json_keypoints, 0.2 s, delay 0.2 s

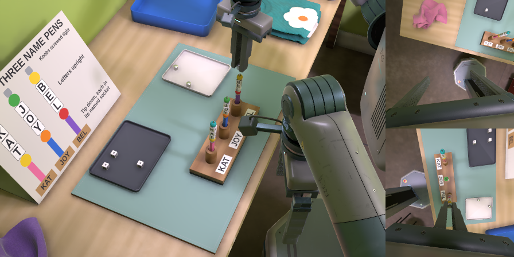R 427 -172 223, 0 0 -100, 79 -62 0, 13. L 363 299 332, 0 0 -100, 0 -100 0, 128. Base. Camera 513 771 1098, 2 -64 -77, -100 -3 0
{"right": {"points": [426.7, -171.6, 343.2, 413.9, -161.5, 223.2, 440.0, -182.0, 223.2]}, "left": {"points": [363.7, 299.5, 452.0, 363.5, 225.3, 332.1, 363.3, 373.3, 331.9]}, "base": [0.0, 0.0, 0.000]}

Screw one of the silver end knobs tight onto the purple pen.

{"right": {"points": [423.0, -176.4, 325.0, 411.3, -167.2, 205.0, 435.0, -185.8, 205.0]}, "left": {"points": [363.8, 299.6, 452.0, 363.6, 225.5, 332.1, 363.4, 373.5, 331.9]}, "base": [0.0, 0.1, 0.000]}
